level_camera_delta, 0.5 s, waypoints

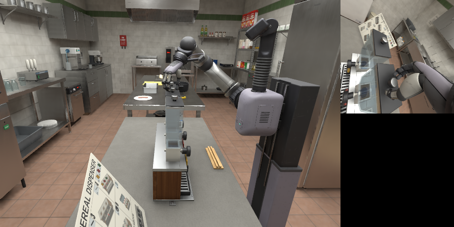R 14 163 800, 1 100 -1, -75 0 -66, 36, tips 13 15 105, 20 63 106, 5 63 105, -9 34 55. Base. Camera 563, 1 33 94, 100 -2 0

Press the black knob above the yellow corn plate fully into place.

R501463500500500500499t499501500i500500500m500500500r500500500 B500500500
